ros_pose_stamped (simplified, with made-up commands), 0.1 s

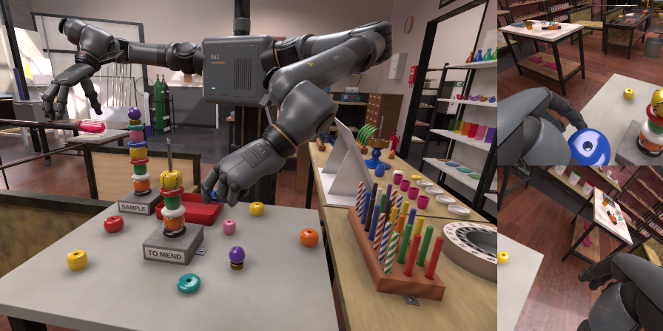R 552 -250 308, 0 0 -100, 100 0 0, 96, tips 17 -13 122, 29 106 123, 6 107 125, -18 107 121. L 617 260 194, -22 -45 -87, -93 35 6, 33, tips 15 -12 123, 26 -77 125, 6 -45 64, -14 -43 57. Camera 1006 491 401, -86 -40 -31, -43 90 3
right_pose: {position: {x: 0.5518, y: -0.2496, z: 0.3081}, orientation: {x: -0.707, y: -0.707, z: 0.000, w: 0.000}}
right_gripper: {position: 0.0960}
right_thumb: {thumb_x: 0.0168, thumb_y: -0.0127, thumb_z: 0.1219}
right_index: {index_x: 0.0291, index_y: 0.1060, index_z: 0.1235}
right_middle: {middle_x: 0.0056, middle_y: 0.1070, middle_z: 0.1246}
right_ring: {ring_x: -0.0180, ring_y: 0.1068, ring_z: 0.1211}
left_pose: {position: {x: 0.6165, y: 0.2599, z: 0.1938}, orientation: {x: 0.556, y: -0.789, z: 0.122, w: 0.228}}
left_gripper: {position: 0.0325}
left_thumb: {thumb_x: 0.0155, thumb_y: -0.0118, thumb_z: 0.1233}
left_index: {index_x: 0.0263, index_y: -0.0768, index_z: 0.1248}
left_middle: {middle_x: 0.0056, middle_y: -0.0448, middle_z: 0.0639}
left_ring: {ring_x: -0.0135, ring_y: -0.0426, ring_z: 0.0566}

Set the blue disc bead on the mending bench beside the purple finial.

right_pose: {position: {x: 0.5520, y: -0.2496, z: 0.3079}, orientation: {x: -0.707, y: -0.708, z: 0.000, w: 0.000}}
left_pose: {position: {x: 0.6215, y: 0.2850, z: 0.1486}, orientation: {x: 0.557, y: -0.790, z: 0.121, w: 0.227}}
left_gripper: {position: 0.0172}
left_thumb: {thumb_x: 0.0194, thumb_y: -0.0323, thumb_z: 0.1203}
left_index: {index_x: 0.0243, index_y: -0.0563, index_z: 0.1200}
left_middle: {middle_x: 0.0056, middle_y: -0.0443, middle_z: 0.0645}
left_ring: {ring_x: -0.0134, ring_y: -0.0427, ring_z: 0.0565}
